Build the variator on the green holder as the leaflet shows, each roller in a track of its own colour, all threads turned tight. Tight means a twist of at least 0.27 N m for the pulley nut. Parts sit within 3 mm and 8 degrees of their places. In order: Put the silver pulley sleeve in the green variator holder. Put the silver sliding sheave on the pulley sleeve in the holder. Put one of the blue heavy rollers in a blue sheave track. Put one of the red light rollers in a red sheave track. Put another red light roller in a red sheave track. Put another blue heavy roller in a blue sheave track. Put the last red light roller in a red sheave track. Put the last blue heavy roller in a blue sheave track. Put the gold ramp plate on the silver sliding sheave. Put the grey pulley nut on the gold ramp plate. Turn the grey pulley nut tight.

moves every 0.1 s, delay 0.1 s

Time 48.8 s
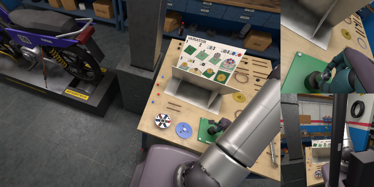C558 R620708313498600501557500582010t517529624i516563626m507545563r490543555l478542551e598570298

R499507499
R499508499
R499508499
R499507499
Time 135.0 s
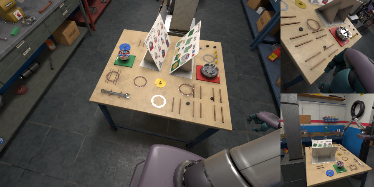C558 R647674305500600500479500598013t515527625i515567625m506543574r490540566l479539560e603554269

B508423504
B508424504
B508425504
B508426504
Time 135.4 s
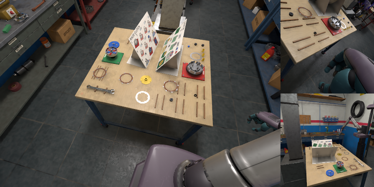C558 R647674305500600500479500598013t515527625i515567625m506543574r490540566l479539560e603554269

B508428504
B507429504
B507431504
B507433503
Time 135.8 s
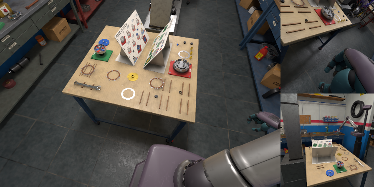C558 R647674305500600500479500598013t515527625i515567625m506543574r490540566l479539560e603554269

B507435503
B506437503
B506439504
B506441503
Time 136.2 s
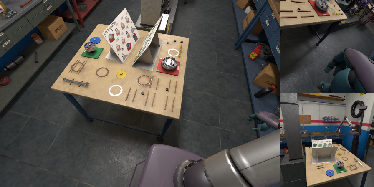C558 R647674305500600500479500598013t515527625i515567625m506543574r490540566l479539560e603554269

B506443503
B506446503
B505449503
B505452502
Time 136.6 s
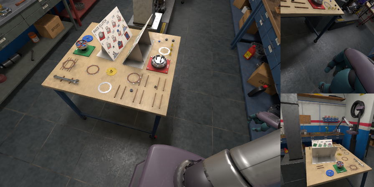C558 R647674305500600500479500598013t515527625i515567625m506543574r490540566l479539560e602554269

B505455502
B505458502
B504461502
B503464502
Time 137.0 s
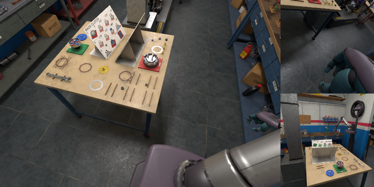C558 R647674305500600500479500598013t515527625i515567625m506543574r490540566l479539560e603554269

B503467502
B503470502
B503473501
B502477501
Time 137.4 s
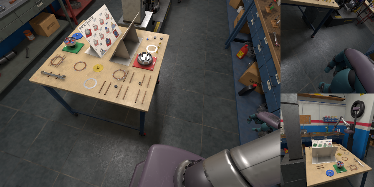C558 R647674305500600500479500598013t515527625i515567625m506543574r490540566l479539560e603554269

B502481501
B502484501
B501487501
B501491501
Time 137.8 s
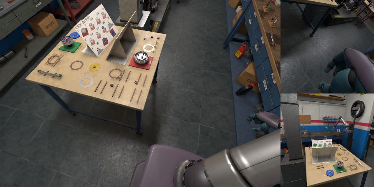C558 R647674305500600500479500598013t515527625i515567625m506543574r490540566l479539560e603554269

B500495500
hold
hold
hold
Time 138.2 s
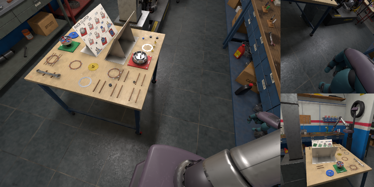C558 R647674305500600500479500598013t515527625i515567625m506543574r490540566l479539560e602554269

hold
hold
hold
B502498504
B506494510
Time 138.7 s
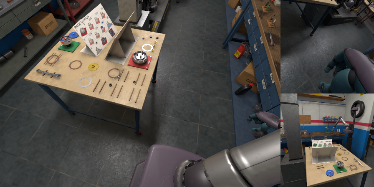C558 R647674305500600500479500598013t515527625i515567625m506543574r490540566l479539560e603554269

B511490517
B516486524
B520483531
B524479537
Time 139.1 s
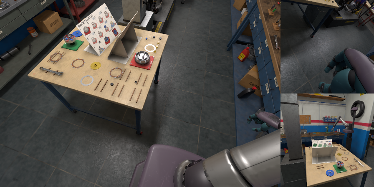C558 R647674306500600500479500598013t515527625i515567625m506543574r490540566l479539560e603554270

B528476543
B533473550
B537470556
B540467561
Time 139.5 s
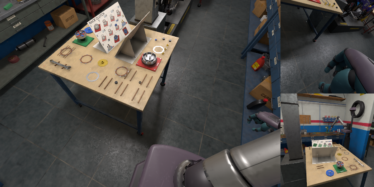C558 R647674306500600500479500598013t515527625i515567625m506543574r490540566l479539560e603554270

B543465565
B546463569
B549461574
B551459578
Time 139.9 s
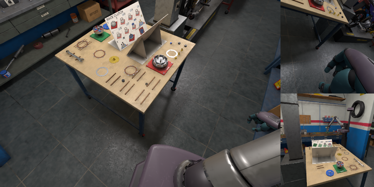C558 R647674306500600500479500598013t515527625i515567625m506543574r490540566l479539560e603554270

B554457581
B556456583
B557455585
B558455587
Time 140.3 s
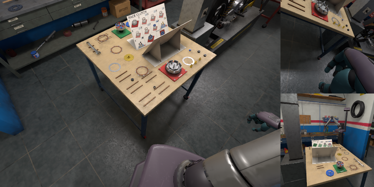C558 R647674306500600500479500598013t515527625i515567625m506543574r490540566l479539560e605554273

B559454588
B559454588
B559454588
B559454587
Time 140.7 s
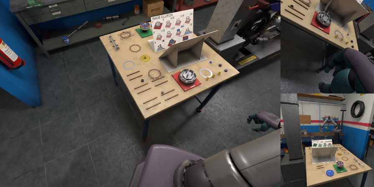C558 R647674306500600500479500598013t515527625i515567625m506543574r490540566l479539560e603554270

B558455586
B556456584
B554457582
B552458579
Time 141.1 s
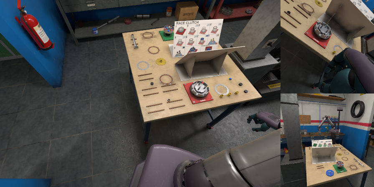C558 R647674306500600500479500598013t515527625i515567625m506543574r490540566l479539560e602554269

B550460576
B548462572
B545464567
B541467562
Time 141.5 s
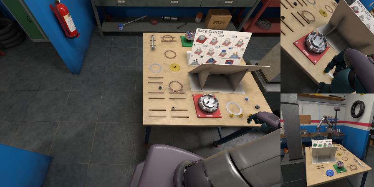C558 R647674305500600500479500598013t515527625i515567625m506543574r490540566l479539560e602554269

B537469557
B533472552
B530475546
B526478540
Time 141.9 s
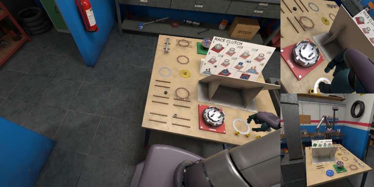C558 R646674305500600500479500598013t515527625i515567625m506543574r490540566l479539560e602553269

B521481533
B517485527
B513489520
B508493513
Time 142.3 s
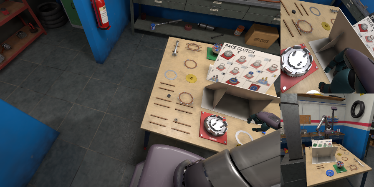C558 R646674305500600500479500598013t515527625i515567625m506543574r490540566l479539560e602553269

hold
hold
hold
hold
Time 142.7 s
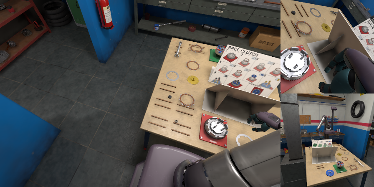C558 R647674305500600500479500598013t515527625i515567625m506543574r490540566l479539560e602553269

hold
R504501500500503500500
R509503499500506500500
R520507498500513500500
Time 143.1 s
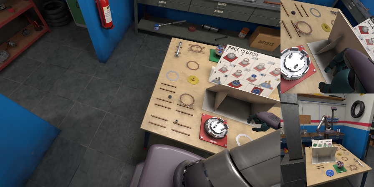C558 R647674305500600500480500598013t515527625i515567625m506543574r490540566l479539560e603554269

R530512497500519500500
R543519497500526500500
R552526497500531499500
R560531497500534499500
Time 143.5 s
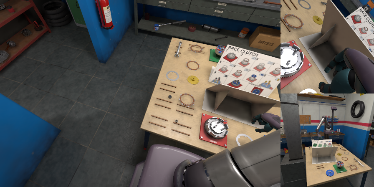C558 R655678305499600499497501600013t515527625i515567625m506543574r490540566l479539560e606557270

R563535497500535499500e529536503
R565539497500535499500
R565541497501534499500
R564544497501534499500
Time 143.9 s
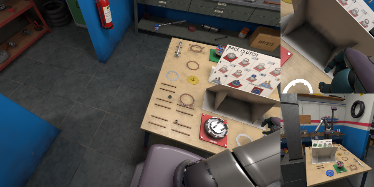C558 R674688304499600499533501594013t515527625i515567625m506543574r490540566l479539560e615568272

R562545497500533499500
R557543498500531499500
R550539499500528498500
R538531499500522498500
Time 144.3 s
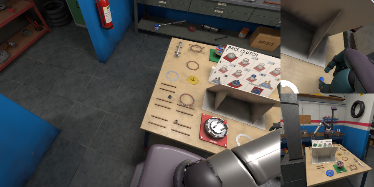C558 R694702304498600500564501577013t515527625i515567625m506543574r490540566l479539560e622584275

R526522499500516498500
R515512499
R507505500500505499500
hold
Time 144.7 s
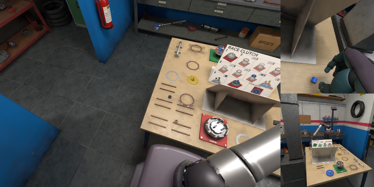C558 R704711303499600500578501563013t515527625i515567625m506543574r490540566l479539560e625595278

hold
hold
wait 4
R498498499
hold
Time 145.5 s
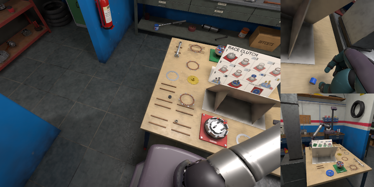C558 R705711304500600500579500561013t515527625i515567625m506543574r490540566l479539560e625596279

hold
R498499500
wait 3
R499503500
R499509500500499500500
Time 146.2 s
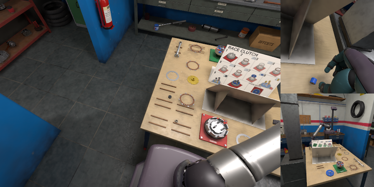C558 R705711304500600500579500561013t515527625i515567625m506543574r490540566l479539560e625595279

R499518500e507515493
R499525500501498500500e508521492
R499528499e508523491
R499527499t500506500i500496500
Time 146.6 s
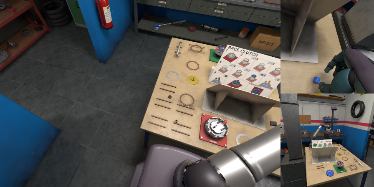C558 R705717304500600500578500562013t515527625i515567625m506543574r490540566l479539560e626599278

R499521500500499499500
R499515500t500505500i500496500
Rt500505500i500496500
Rt500505500i500496500
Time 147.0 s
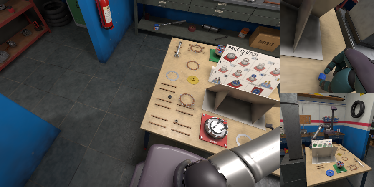C558 R705723304500600500577500563006t515533625i515563625m506543574r490540566l479539560e628605276

Rt500505500i500496500
Rt500503499i500497499
Rt501504498i501496498m500500498r500501498l500500498
Rt501506498i501494498m500500497r500500497l500500497
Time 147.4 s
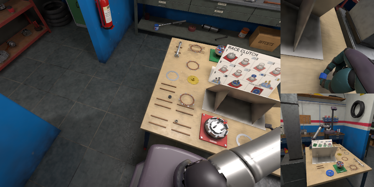C558 R705724304500600500577500563002t515535625i515561626m506544574r490540566l479539560e628606276

Rt501507498i501494499r500500497
R499496499m500500497r500500497l500501498
R498493499
R496485501
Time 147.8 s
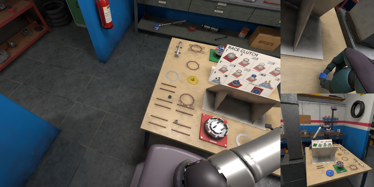C558 R705724304500600500577500563002t515536624i516561626m506544570r490540562l479540556e628606276

R491477503m500500498r499501498l500500499
R480469508500501500500
R467465513500502500500
R451464519500503500500
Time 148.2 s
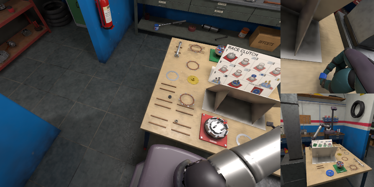C558 R702717305500600500578500563002t515536624i516560626m506544568r490541560l478540555e627600277

R438464525
R429466528500503501500
R425467530499504501500
R424468530499505501500
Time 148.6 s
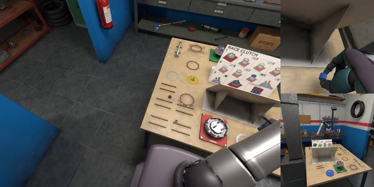C558 R684706313500600501580499560002t515536624i516560626m506544568r490541560l478540555e619583281

R424468531499506500500
R425469530500508500500
R425470531500509500500
R424474531500511500500
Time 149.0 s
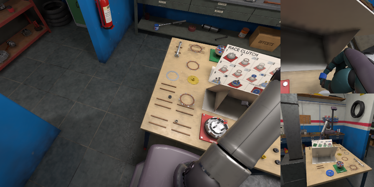C558 R661697323500600500584500555002t515536624i516560626m506544568r490541560l478540555e599570297

R423478532500513500500
R422486531500516500500
R421494530500518500500
R420505527500519500500
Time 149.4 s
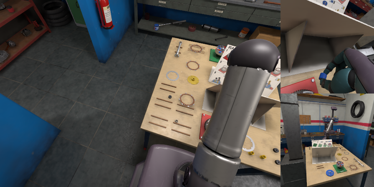C558 R638690333500600500591500542002t515536624i516560626m506544568r490541560l478540555e572564309

R420514525500519500500
R421521523500518500500
R422525520500518500500
R428526518500515500500e415540499
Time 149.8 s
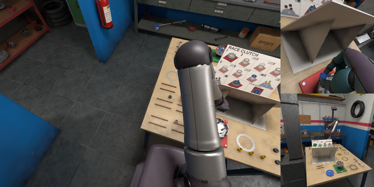C558 R613695341500600500597500523002t515536624i516561626m506544568r490541560l478540555e539571318

R436525515500513500500e430536494
R451520511500510500500
R465514507500507500500
R480508503
